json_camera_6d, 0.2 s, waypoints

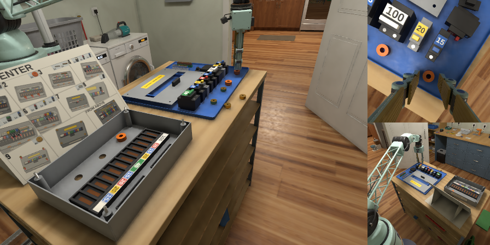R 269 -299 1077, 7 84 54, 9 -55 83, 48. Base. Camera 1312, -9 -83 -55
{"arm": {"position": [0.269, -0.299, 1.077], "rotation": [-0.993, 0.011, 0.119, 0.094, -0.549, 0.830], "gripper": 0.048}, "base": [0.000, 0.000, 0.000]}

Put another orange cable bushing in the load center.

{"arm": {"position": [0.270, -0.295, 1.079], "rotation": [-0.992, 0.018, 0.125, 0.094, -0.553, 0.828], "gripper": 0.048}, "base": [0.000, 0.000, 0.000]}
